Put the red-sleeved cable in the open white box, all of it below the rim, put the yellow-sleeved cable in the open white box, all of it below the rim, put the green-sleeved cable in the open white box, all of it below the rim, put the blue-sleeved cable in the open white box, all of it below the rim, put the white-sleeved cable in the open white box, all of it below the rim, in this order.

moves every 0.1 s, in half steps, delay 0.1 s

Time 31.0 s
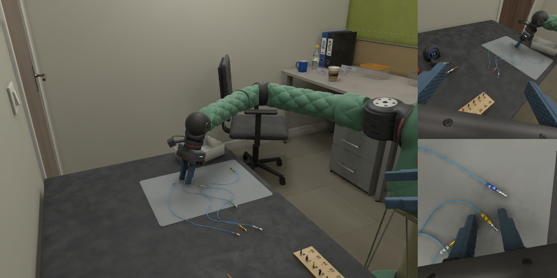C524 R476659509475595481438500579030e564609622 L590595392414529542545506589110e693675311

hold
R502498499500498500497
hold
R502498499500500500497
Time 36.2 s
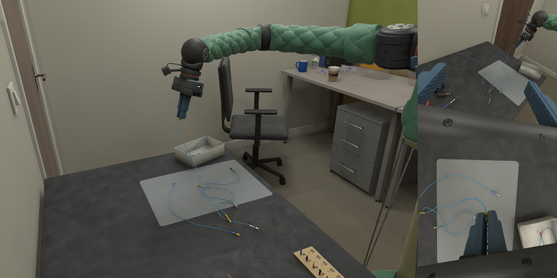C524 R476597509475595480438500578004e564546622 L590532392414529542545506589110e693613311

hold
hold
hold
hold
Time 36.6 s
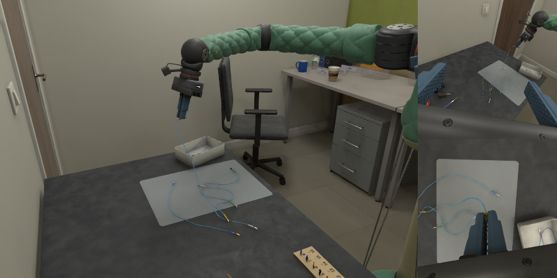C524 R476597509475595480438500578004e564546623 L590532392414529542545506589110e693612311

hold
R502496499
hold
hold
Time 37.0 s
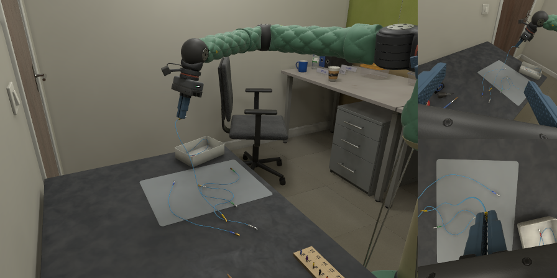C524 R476597509475595480438500578004e564546622 L590532392414529542545506589110e693612311

hold
hold
hold
R505478497504516502500
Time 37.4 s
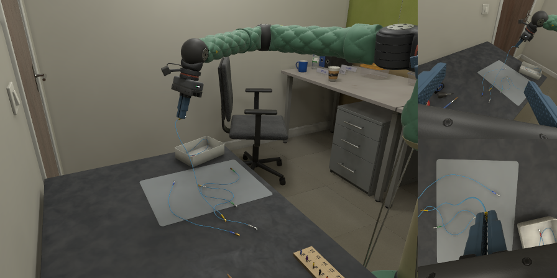C524 R476597509475595480438500578004e564546622 L590532392414529542545506589110e693612311

R506460494505530504500
R508450490507538505500
R508450493509538504500
R507452496509538504500
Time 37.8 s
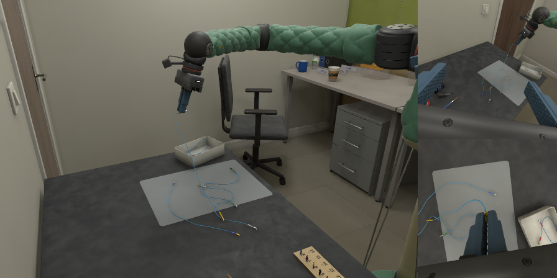C524 R477588507469595492458495591004e561546619 L590532392414529542545506589110e693612311

R508452498506538503500
R507452500506538503500
R505452501507534505500
R505454501506522503500
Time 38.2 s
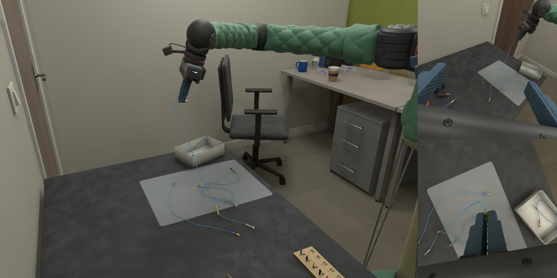C524 R478579507467594505484489598004e557545615 L590532392414529542545506589110e693612311

R504456500503510501500
R504460500
R504466500
R503468501
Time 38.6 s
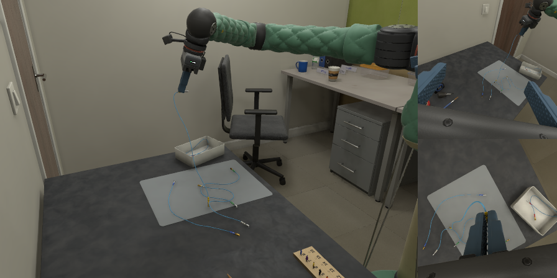C524 R478572508467594507488488599004e555544613 L590532392414529542545506589110e693612311

R502468499
R503468498
R504468500
R503468501
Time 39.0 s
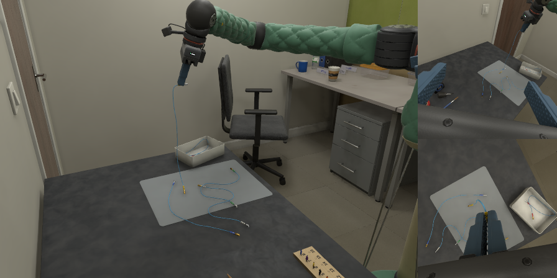C524 R478566507467594507488488599004e554543612 L590532392414529542545506589110e693612311

R504466507e495488491
R515458533
R524444565
R531442584
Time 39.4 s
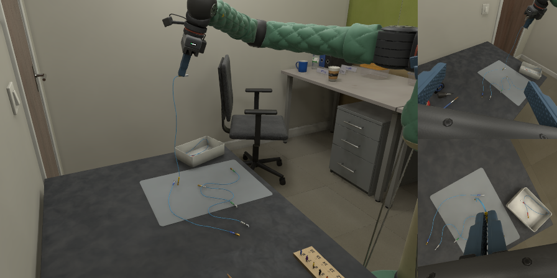C524 R480558514466594507488488599004e558541617 L590532392414529542545505589110e693612311

R531444584 L505496501
R531448581
R529454581
R529462581
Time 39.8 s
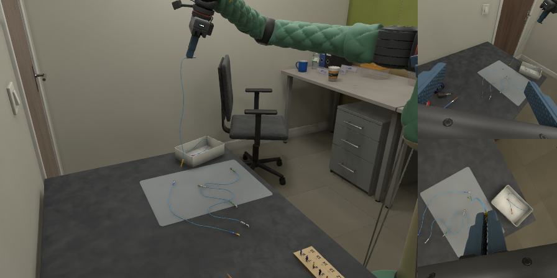C524 R486548532466594507488488599004e569540627 L590532392414529542545506589110e693612311

R529468581 L503498498
R531476584
R531484581
R530490582
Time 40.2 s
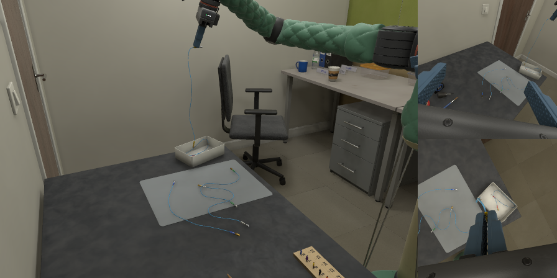C524 R492543549466594507488488599004e582541637 L590532392414529542545506589110e693613311

R527494574
R519498549
hold
hold
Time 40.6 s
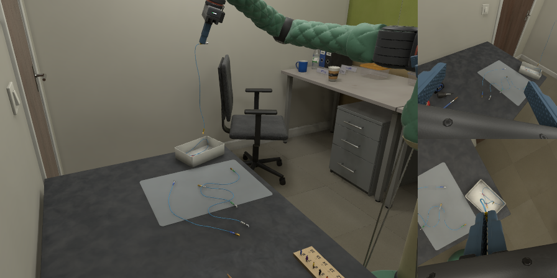C524 R495543560466594507488488599004e590542642 L591532392414529541545506589110e693613311

hold
hold
hold
R505494501
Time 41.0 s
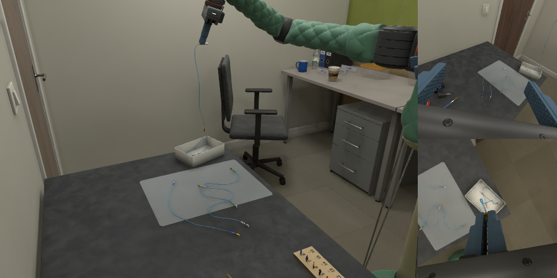C524 R495543560467594507488488599004e590542642 L590532392414529542545506589110e693613311

hold
hold
hold
hold
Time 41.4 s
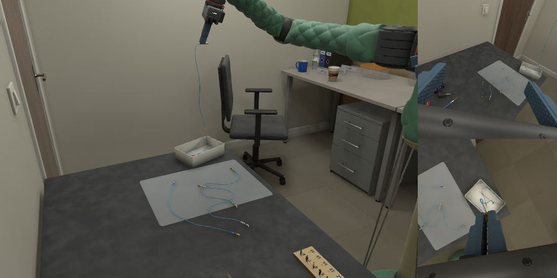C524 R495543560467594507488488599004e590542642 L590532392414529542545506589110e693613311

hold
hold
hold
hold
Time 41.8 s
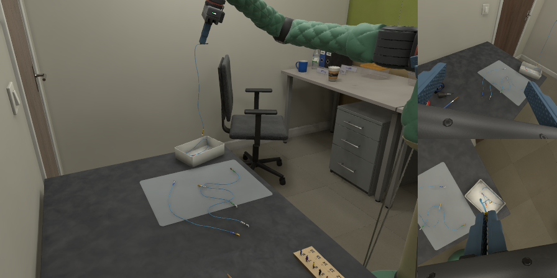C524 R495543560467594507488488599004e590542642 L590532392414529542545506589110e693613311

hold
hold
hold
hold
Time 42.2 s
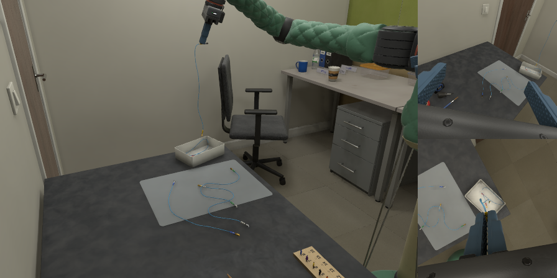C524 R495543560467594507488488599004e590542642 L590532392414529542545506589110e693613311

hold
hold
hold
hold
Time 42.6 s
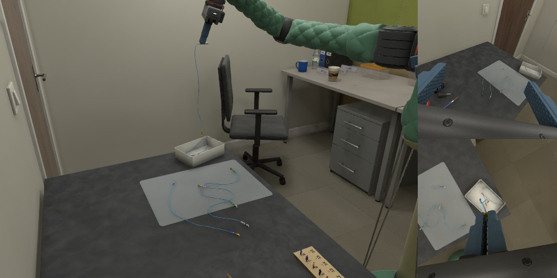C524 R495543560467594507488488599004e590542642 L590532392414529542545506589110e693613311

hold
hold
hold
hold
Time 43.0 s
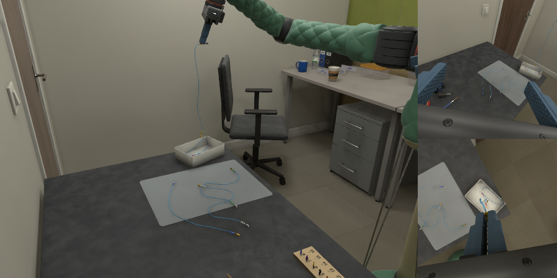C524 R495543560467594507488488599004e590542642 L590532392414529542545506589110e693613311

hold
hold
hold
hold
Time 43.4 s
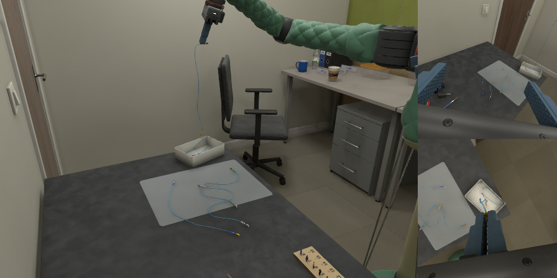C524 R495543560467594507488488599004e590542642 L590532392414529542545506589110e693613311

hold
hold
hold
hold
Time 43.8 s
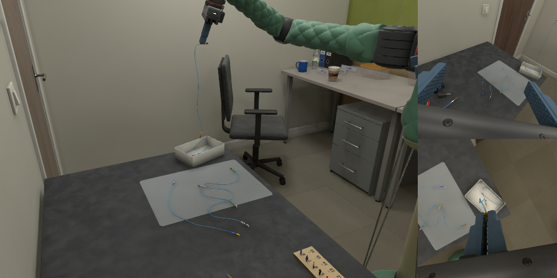C524 R495543560467594507488488599004e590542642 L590532392414529542545506589110e693613311

hold
hold
hold
hold
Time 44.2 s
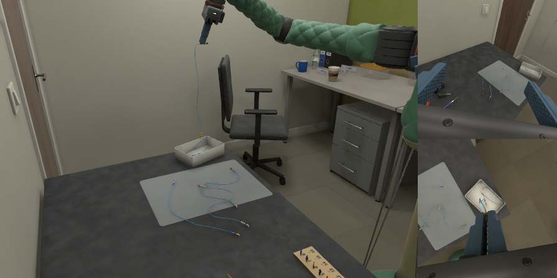C524 R495543560467594507488488599004e590542642 L590532392414529542545506589110e693613311

hold
hold
hold
hold
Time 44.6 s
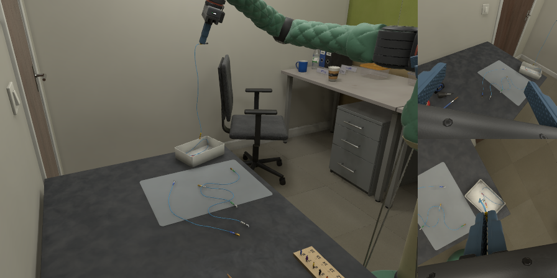C524 R495543560467594507488488599004e590542642 L590532392414529542545506589110e693613311

hold
hold
hold
hold
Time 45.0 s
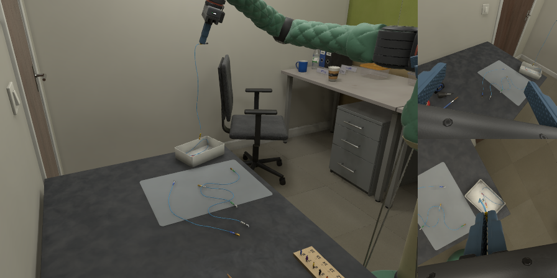C524 R495543560467594507488488599004e590542642 L590532392414529542545506589110e693613311

hold
hold
hold
hold
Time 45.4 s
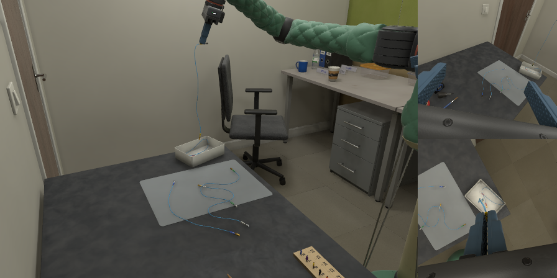C524 R495543560467594507488488599004e590542642 L590532392414529542545506589110e693613311

hold
hold
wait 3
R502506499
R500520496
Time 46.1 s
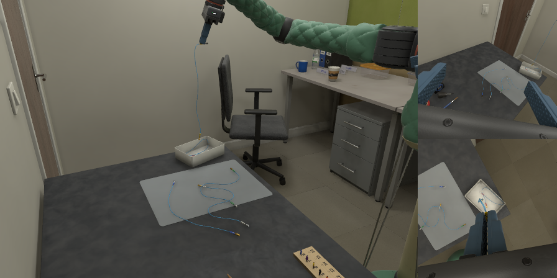C524 R495543560467594507488488599004e590542642 L590532392414529542545506589110e693613311

R497534490
R494542485
R489542481
R488538479
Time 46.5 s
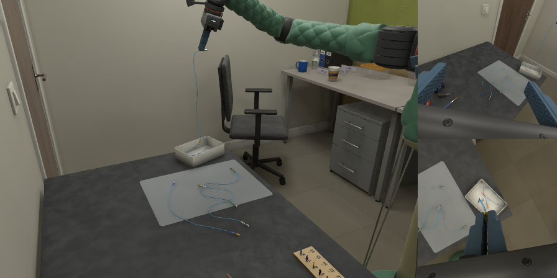C524 R493551558467594507488488599004e590542642 L590532392414529542545506589110e693613311

R489532481499500498500
R492524486
R498520497
R506518506e498506501
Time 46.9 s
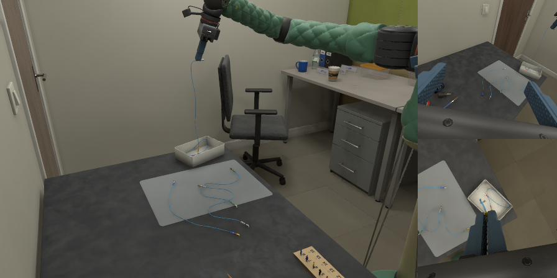C524 R490558554468594507488489599004e589542641 L590532392414529542545506589110e693613311

R517516518e514508508
R526516529e528504516
R535518540e541504522
R543516546
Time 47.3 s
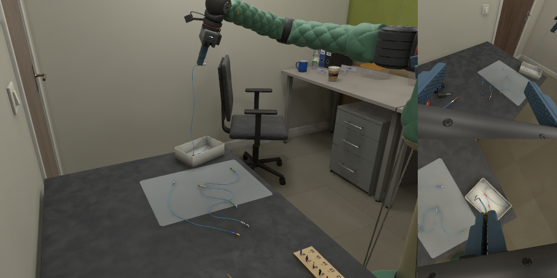C524 R494563559467594507488488599004e597543646 L590532392414529542545506589110e693612311

R550514554
R552514558
R546516552499500498500
R538520545e549508520
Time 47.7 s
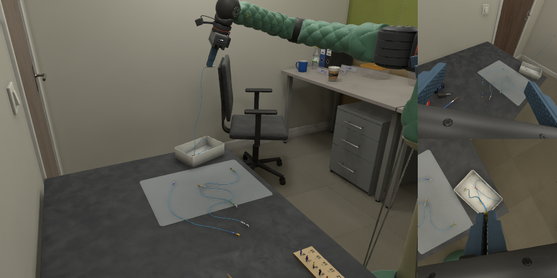C524 R503567570467594507488489599004e612543652 L590532392414529542545506589110e693613311

R524526533
R511532519
R499536505502500499500
R491540496
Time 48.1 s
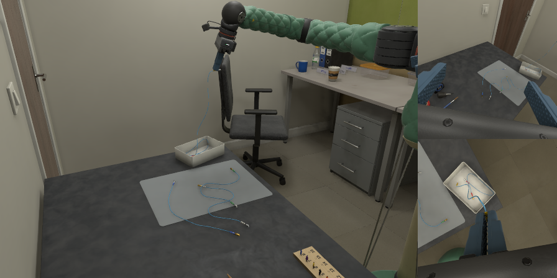C524 R507573576468595507488489599004e618544654 L590532392414529542545506589110e693613311

R485542486
R481542479
R477546472499500498500e454502485
R471548466e448504482
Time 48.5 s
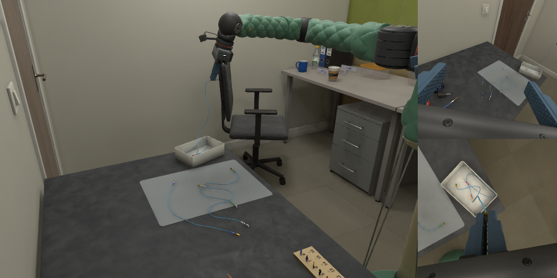C524 R503583573469595507488489599004e613543652 L590532392414529542545506589110e693613311

R466554462e440502477
R462558459500500500500
R462558462
R462564462
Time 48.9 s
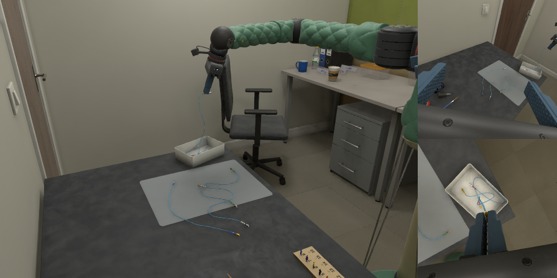C524 R495595565470595507488489599004e602543648 L590532392414529542545506589110e693613311

R462566467500500500500
R462566471499500498500
R463566476
R464570477
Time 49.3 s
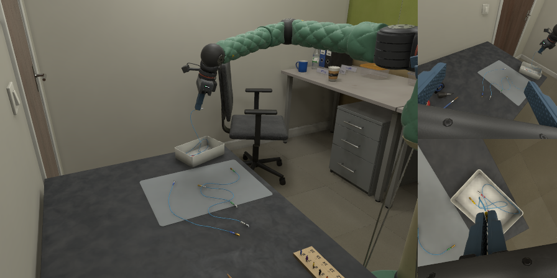C524 R486610559471596507488490599004e591543642 L590532392414529542545506589110e693613311

R468568481500500500500
R473564486
R483564487
R495562491499500498500
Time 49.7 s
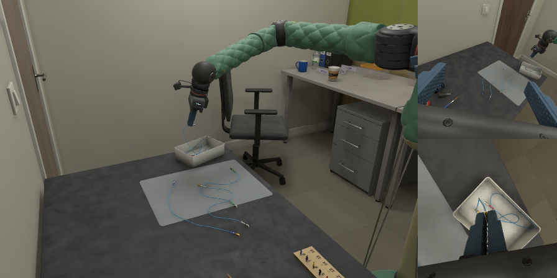C524 R479625555472596507488489599004e583545638 L590532392414529542545506589110e693612311

R506556499
R517552506
R529548513
R538546522
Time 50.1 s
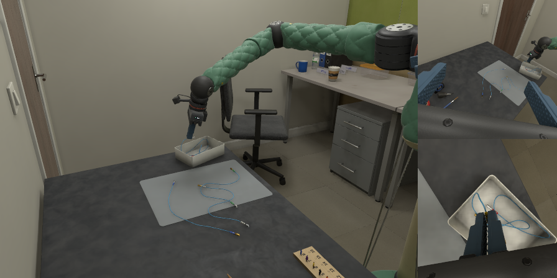C524 R481638555473596506488490599004e582545637 L590532392414529542545506589110e693612311

R547544528
R553546536499500498500e525502515 Le497502502
R555548539
R551546540
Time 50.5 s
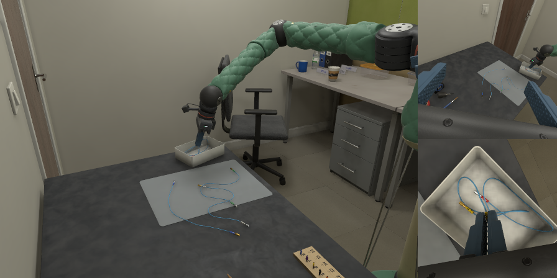C524 R490648562473596506488491599004e588545641 L590532392414529542545506589110e694612311

R543540535
R530526524
R516512512
hold
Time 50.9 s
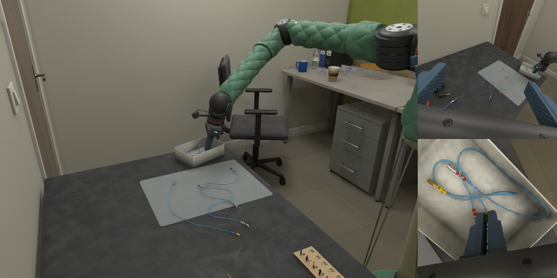C524 R498656568473596506488491599004e592543643 L590532392414529542545506589110e694612311

hold
hold
hold
hold
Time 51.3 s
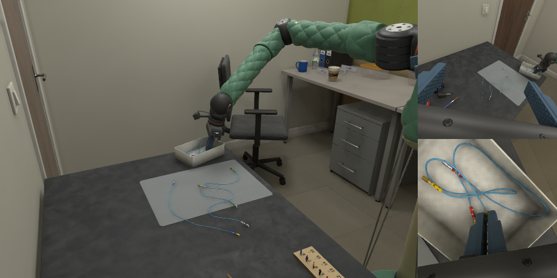C524 R498657568473596506488491599004e592543643 L590532392414529542545506589110e693612311

hold
R502496496
hold
hold
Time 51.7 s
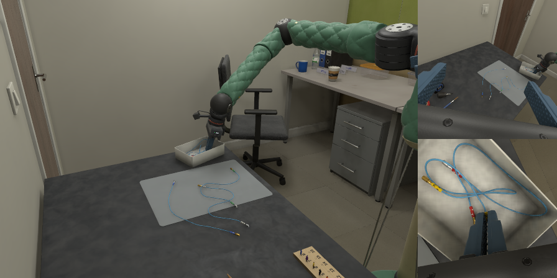C524 R498657568473596506488491599004e592544643 L590532392414529542545506589110e694612311

hold
R503496501501500502513
hold
R502496499500500500500
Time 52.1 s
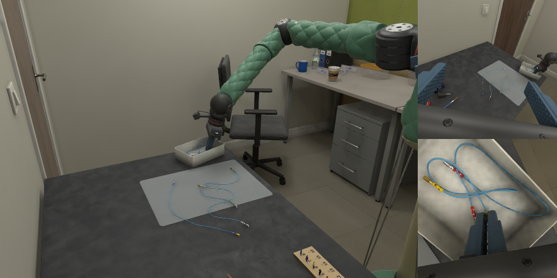C524 R498657568473596506488490599004e592543643 L590532392414529542545506589110e694612311

R502496499
hold
hold
hold
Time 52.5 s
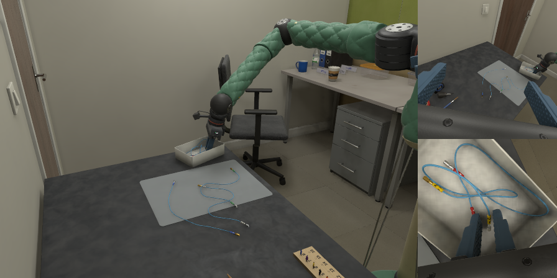C524 R498657568473596506488490599017e592544643 L590532392414529542545506589110e693612311

hold
hold
R504472500498502501500
R504446500498506501500
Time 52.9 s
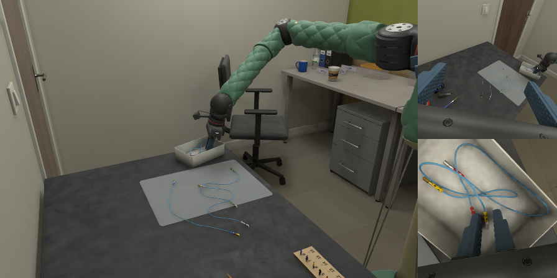C524 R498656568473596506488490599017e593543643 L590532392414529542545506589110e693612311

R506418499498508501500
R509406492498510501517e520500511
R517412469498512501500
R521430441498512501500
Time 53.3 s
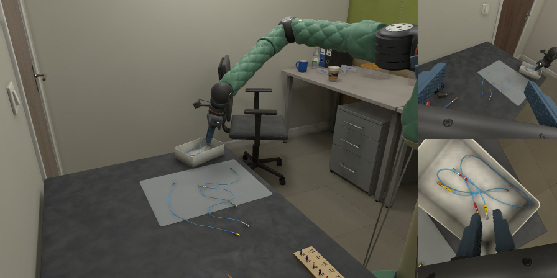C524 R499640567473596506494492600017e598542646 L590532392414529542545506589110e694612311

R524462414497512499500
R527490399497512499500
R528504393498512501500 L502498499
R530506392498512501500
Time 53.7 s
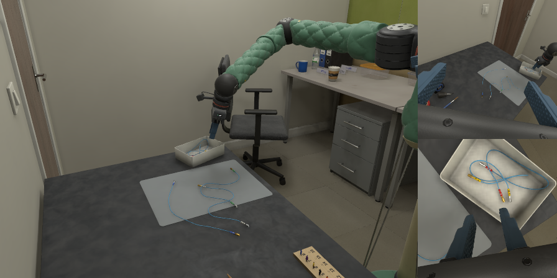C524 R504634548473596507503494600034e588544641 L590532392414529542545506589110e693612311

R529506395498512501500
R531506391498512501500
R531506394497512499500
R530506392497512499500
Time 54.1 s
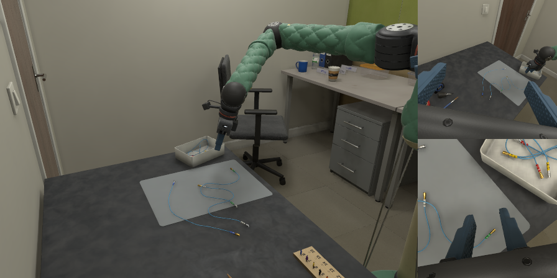C524 R509636526473596508512495599034e573548630 L590532392414529542545506589110e693612311

R528506393497512502500e416520424
R528506393497512502500
R529506395498512501500
R531510394497512499500
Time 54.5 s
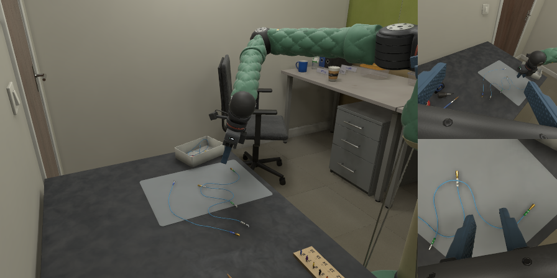C524 R514638504473596508521497598034e557552615 L590532392414529542545506589110e693612311

R529512395498512501500e425526403
R529518395497512502500e428524396
R527524403497512502500
R526528413497510499500
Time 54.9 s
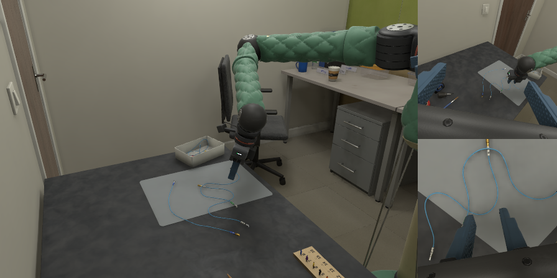C524 R520642482474596509529499596034e543557596 L590532392414529542545506589110e693612311

R521526437497508499500
R514520460
R508510482498502501500
hold
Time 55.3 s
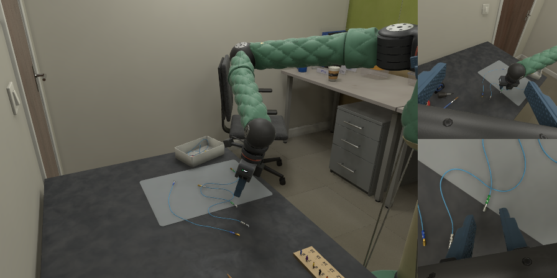C524 R523648470474596509534500594034e538561586 L590532392414529542545506589110e693612311

hold
hold
R491508505500500500497
R481520511500498500500
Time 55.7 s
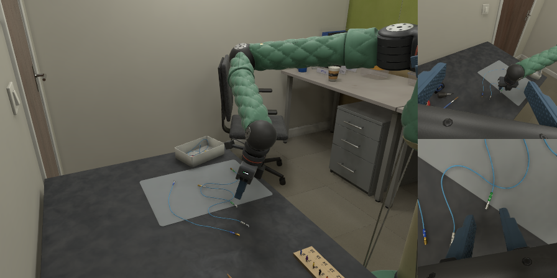C524 R523648470474596509534500594034e538561586 L590532392414529541545506589110e693612311

R474528515
R476528514501498502500
R485528511e496506489
R494524506
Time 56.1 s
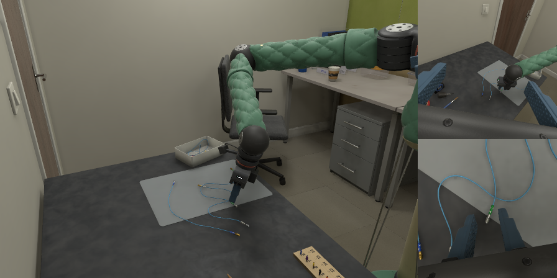C524 R518654473474596509533500594031e539563587 L590532392414529542545506589110e693612311

R498518501
R502516499
R502508499
hold
